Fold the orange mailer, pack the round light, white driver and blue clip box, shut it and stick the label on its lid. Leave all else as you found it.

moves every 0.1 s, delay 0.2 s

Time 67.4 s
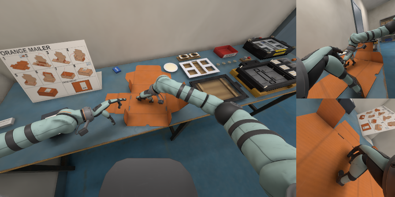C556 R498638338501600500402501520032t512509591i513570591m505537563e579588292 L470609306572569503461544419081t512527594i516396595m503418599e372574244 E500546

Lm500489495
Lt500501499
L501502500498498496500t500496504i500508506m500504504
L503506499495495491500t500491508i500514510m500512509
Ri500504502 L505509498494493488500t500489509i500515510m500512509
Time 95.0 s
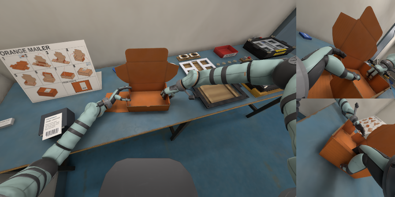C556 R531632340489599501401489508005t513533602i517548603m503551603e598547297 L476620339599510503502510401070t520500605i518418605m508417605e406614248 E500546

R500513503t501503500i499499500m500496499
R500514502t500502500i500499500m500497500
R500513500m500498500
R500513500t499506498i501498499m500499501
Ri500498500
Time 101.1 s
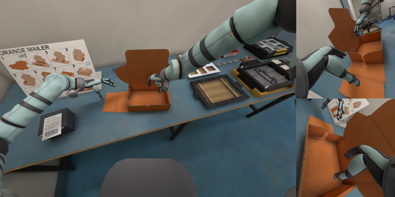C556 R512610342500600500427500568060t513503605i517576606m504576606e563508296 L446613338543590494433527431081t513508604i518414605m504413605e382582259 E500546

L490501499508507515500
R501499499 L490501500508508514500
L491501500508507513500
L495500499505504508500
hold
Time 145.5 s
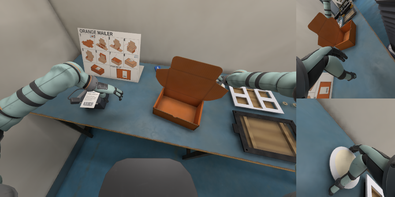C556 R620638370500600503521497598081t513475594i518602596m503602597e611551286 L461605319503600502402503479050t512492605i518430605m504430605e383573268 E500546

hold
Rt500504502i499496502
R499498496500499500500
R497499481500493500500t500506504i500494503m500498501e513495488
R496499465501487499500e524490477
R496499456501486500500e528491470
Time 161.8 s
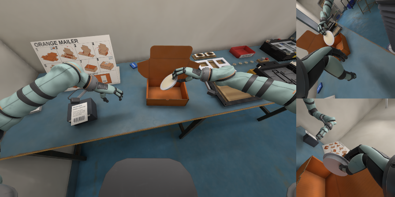C556 R533595346437576517426435520011t513529603i517552605m503553604e618558278 L461605320502600502402503479050t512492605i518430605m504430605e383573268 E500546

R493500504500498498500
hold
hold
hold
hold
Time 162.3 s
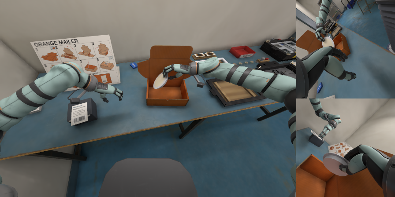C556 R528597350440579512423439516011t513529603i517552605m503553604e612557285 L461604319503600503402503479050t512492605i518430605m504430605e383573268 E500546

hold
R500499500
hold
hold
hold
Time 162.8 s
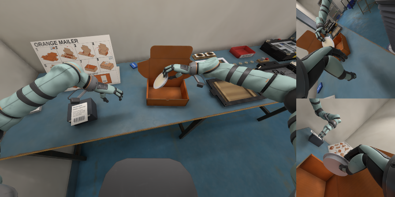C556 R528597350440579512423439516011t513529603i517552605m503553604e612558285 L461605319503600502402503479050t512492605i518430605m504430605e383573268 E500546

R499516499
R497534499
R497540499
R498537499
R499525499
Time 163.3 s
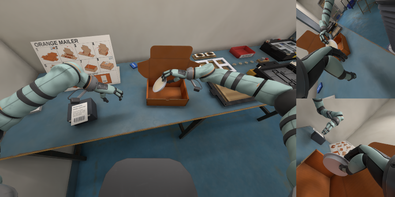C556 R527609350440579512423439516011t513529603i517552605m503553604e609566286 L461605319503600502402503479050t512492605i518430605m504430605e383573268 E500546

R500512499
R500506498
R501505498t501511497i500491497m500496499
R501504499t500504499i500497499m500499499
R502502499t500499500i500501500m500501500
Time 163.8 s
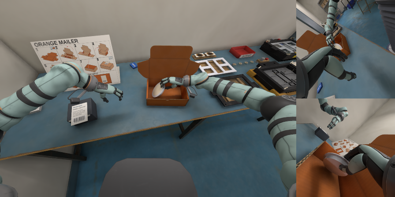C556 R526618350440579512423439516011t513529603i517552605m503553604e606571286 L461605319503600502402503479050t512492605i518430605m504430605e383573268 E500546

R503502499500500498500t500499500i500502500m500502500
R504503498500500496500t500501500i500499500m501500500
R504505498499500494500t500500499i500500499m500501500
R504507498498500492500t500498500i500502500m500502500
R503508499498500491500t500490500i500510500m500509500
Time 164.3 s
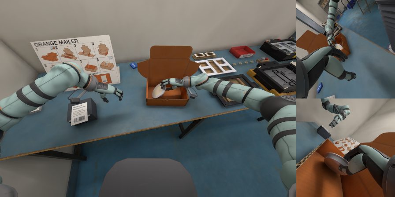C556 R528621350444582511419443516015t513526604i517553605m504555604e606570286 L461605320503600502402503479050t512492605i518430605m504430605e383573268 E500546

R502509499498500491500t500494501i500506501m500504501
R501508499497499492500t500488500i500508500m500507500
R501508499496498494500t500492500i501502500m500503500
R501508499495498494500t501487500i501507500m500508500
R499507499495498494500t501493500i500503500m500503500
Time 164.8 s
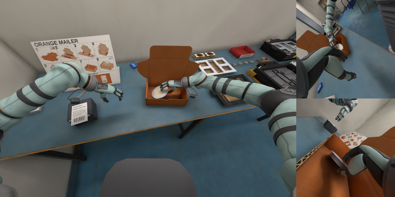C556 R530627349457590506412456518036t513514604i517563605m503563605e604566289 L461605319503600502402503479050t512492605i518430605m504430605e383573268 E500546

R498506500494499494500t501490499i500507500m500507500
R498506500495499494500t500492499i500507500m500506500
R498505500496499494500t499496500
R498503500496499494500t499502501
R501499499498499495500
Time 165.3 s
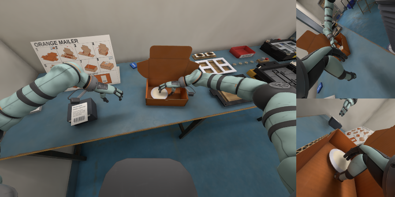C556 R529632350467594496407468519057t513501603i518572605m503571605e598564294 L461605319503600502402503479050t512492605i518430605m504430605e383573268 E500546

R504495498499500497500t500504500
R504495498500500498500t500502500
hold
hold
hold
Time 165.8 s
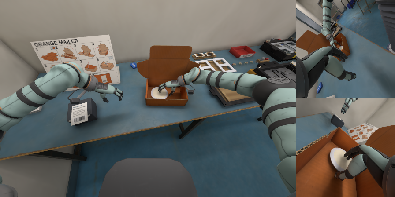C556 R530632349473596493405474519054t513506604i518573605m503572605e597561295 L461605319503600502402503479050t512492605i518430605m504430605e383573268 E500546

hold
hold
R500498498
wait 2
R500475498503501494500 L478499499501492499500t500503500i500497500m500497500
R500452497505502487500 L457500499501484499500t500505500i500495500m500495500
R503447496506501487500 L448500497501482499500
R509455496505501490500 L448501498502482499500
R526470495502500494500 L450501500502482499500e485486463
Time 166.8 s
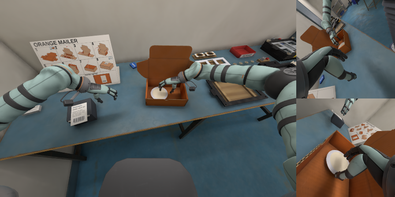C556 R531619349484599499403485520054t513506604i518573605m503572605e600543294 L448605319503600504407505464056t512495605i518426605m504426605e375568255 E500546

R543485495 L451501500501482499500e488486465
R552493494 L452502500501482500500e490485467
R554495492 L451503500501481500500e494487473
R553495492 L451505500500481500500e496491476
R553495492 L451507500500482499500
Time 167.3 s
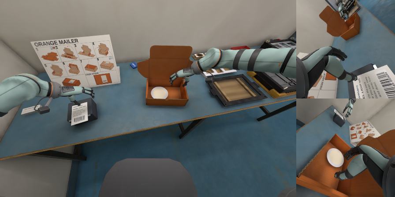C556 R551608346491600502402491520054t513506604i518573605m503572605e612535285 L420606320504600508425508435059t512497605i518425605m504425605e368560236 E500546

R553496492 L450509500500482499500
R554497493 L451510501499481500500
R554497493 L452511502499481500500
R554498492 L452510502500481500500
R553497492 L451510501500481500500
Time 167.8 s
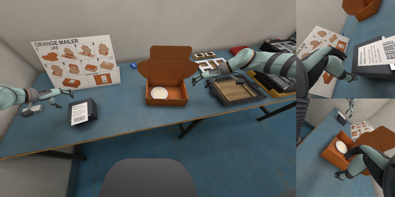C556 R580606343491600502402491519054t513506604i518573605m503572605e622536274 L393611321503600508452509413059t512497605i518425605m504425605e368559227 E500546

R553496493 L451510500499482500500
R553496493 L452508500499482500500
R550496493 L453507500499481500500
R530497495 L453507500499481500500
R509498498 L453506500499481500500
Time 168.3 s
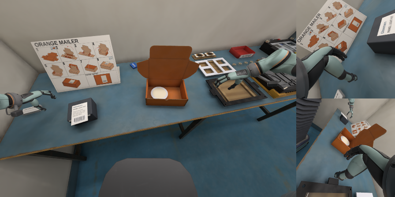C556 R610605339491600502402491519054t513506604i518573605m503572605e625538270 L366617322501600508485508401059t512497605i518425605m504425605e368560225 E500546

L452507499499481500500
R499499499 L452506499499481500500
L453506500498481500500
L457506500498483501500
L474503500499489501500
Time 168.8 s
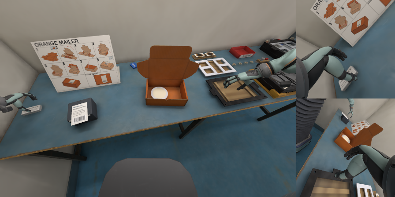C556 R615605338491600502402491519054t513506604i518573605m503572605e626538270 L339621322500600506520506402059t512497605i518425605m504425605e368563231 E500546

hold
hold
L501499499
hold
L501502500
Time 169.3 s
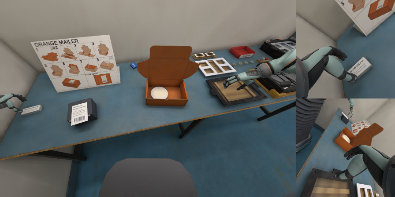C556 R615605338491600502402491519054t513506604i518573605m503572605e625538270 L330622322499600504533504406059t512497605i518425605m504425605e369564234 E500546

L503517500
L504531500501500500500
L503526500
L501514500
L500508498
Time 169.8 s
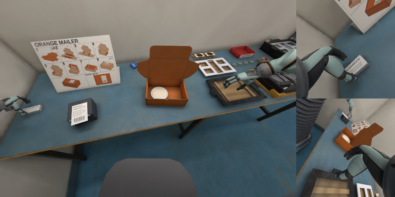C556 R615605338491600501402491519054t513506604i518573605m503572605e625538270 L331632323499600505533505406059t512497605i518425605m504425605e371571236 E500546

L501506498
L501503499
hold
hold
Lt501499500i500504500m500503500
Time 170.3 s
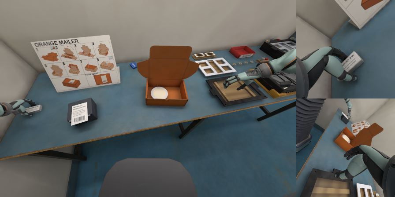C556 R615605338491600502402491519054t513506604i518573605m503572605e625538270 L331636323499600505533505406059t512497605i518425605m504425605e371573237 E500546

Lt501496500i500506500m500505500
Li500506500
Li500505500m500505500
Lt501496500i500505500m500505500
Lt501496500i500505500m500505500
Lt501495500i500505500m500505500
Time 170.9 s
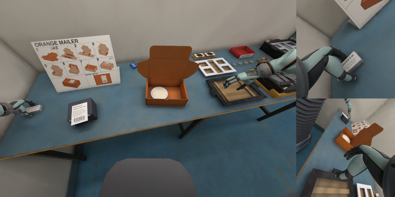C556 R615605338491600502402491519054t513506604i518573605m503572605e625539270 L331636323499600504533505406052t512496605i518432605m504431605e371573237 E500546

Li500505500m500505500
Lt500495500i500505500m500505500
Lt500495500i500504500m500505500
Lt500495500i500504500m500505500
Lt500494500i500504500m500505500
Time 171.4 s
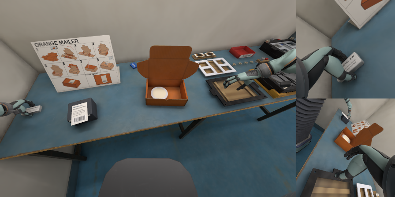C556 R615605338491600501402491519054t513506604i518573605m503572605e625539270 L331636323499600504533505406042t512493604i518439605m504438605e371573237 E500546

Lt500499500i500505500m500505500
Lt500498500i501500500m499500500
Lt501490499i500504499m500502499
Lt501482498i500508498m500503498
Lt502478497i499511497m500506498
Lt501479497
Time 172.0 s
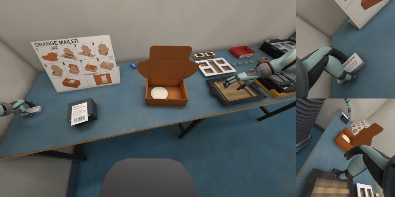C556 R615605338491600502402491519054t513506604i518573605m503572605e625538270 L331636323499600505533505406036t513491604i518443605m504442605e371573237 E500546

Lt501478497i499513497m500508498
L500495500
L500487499i500513496
L500470499
L500458499
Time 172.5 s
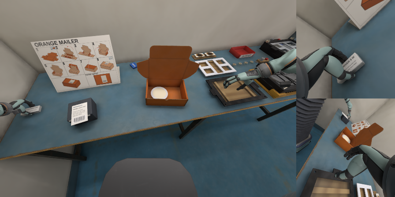C556 R615605338491600501402491519054t513506604i518573605m503572605e625538270 L331634323498600505533505406035t513490605i517443606m503442605e371572236 E500546

L501469498
L501488498
hold
L500499500
hold
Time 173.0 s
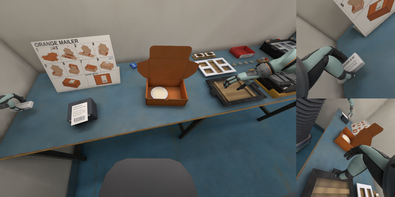C556 R615605338491600501402491519054t513506604i518573605m503572605e625538270 L331622323498600505533505406035t512490605i518443605m503443605e369564234 E500546

hold
L515489489506500499500
L530481480512500498500
L537480476511500497500
L539482477507500498500e500480465
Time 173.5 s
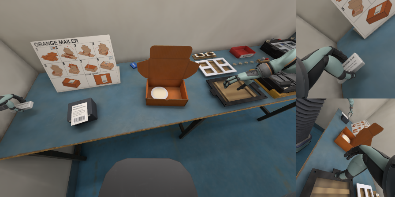C556 R615605338491600501402491519054t513506604i518573605m503572605e626538269 L337619319500599513533513407035t512490605i518443605m503443605e368558224 E500546

L539484479500501499500
L539485480495501500500
L539486480493500501500
L539485480493500501500
L539483481493500501500
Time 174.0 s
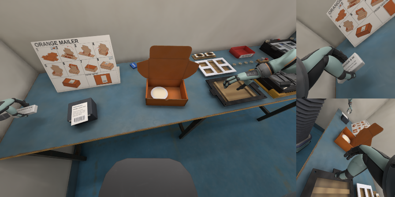C556 R615605338491600501402491519054t513506604i518573605m503572605e625539270 L357611308500599513533512407035t512490605i518443605m503443605e368550209 E500546

L536483482494500501500
L522489489
L508496496
hold
hold
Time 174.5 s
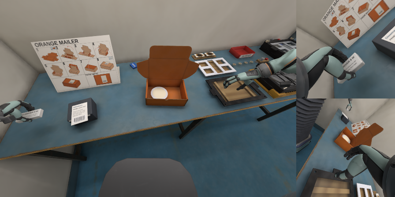C556 R615605338491600502402491519054t513506604i518573605m503572605e625539270 L371605301498600505533506406035t512490605i518443605m503443605e369548204 E500546

hold
hold
B501499496
B505496485
B511491470
B517486455
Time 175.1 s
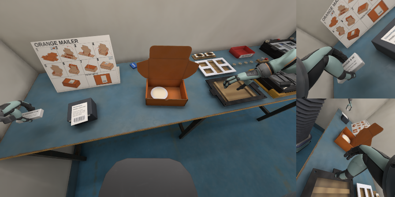C556 R615605338491600502402491519054t513506604i518573605m503572605e627539270 L372605301499600505533505406035t512490605i518443605m503443605e370548207 E500546

B521483443
B523480435
B524479432
L500497497500500500500 B523479433
B522481437
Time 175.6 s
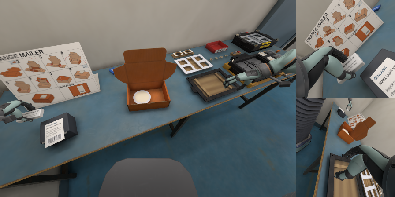C556 R615605338491600501402491519054t513506604i518573605m503572605e628539268 L372605301498600505533505406035t512490605i518443605m503443605e371547209 E500546

L500498497 B519484446
B515488459
B509492474
B504497489
hold
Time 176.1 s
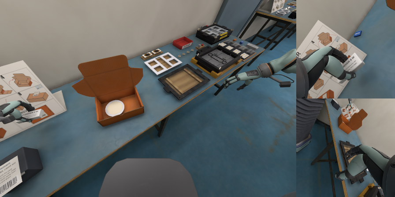C556 R614605338491600501402491519054t513506604i518573605m503572605e625538268 L371605300498600504533505406035t512490605i518443605m503443605e369547204 E500546

hold
hold
hold
hold
hold
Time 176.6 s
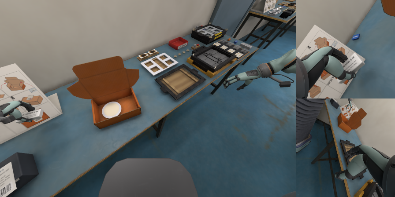C556 R615605338491600502402491519054t513506604i518573605m503572605e626539270 L372605301499600505533505406035t512490605i518443605m503443605e370548205 E500546

hold
hold
hold
L513494498501507498500
L527490496502515495500
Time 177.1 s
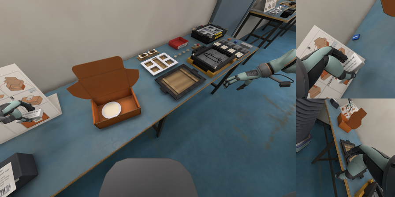C556 R615605338491600502402491519054t513506604i518573605m503572605e625539270 L371605301498600505533505406035t512490605i518443605m503443605e369548205 E500546

L532488495503517494500
L532488495503517494500e502510492
L532489496502518494500e501512496
L533490497502518494500e500507501
L536492501503518493500
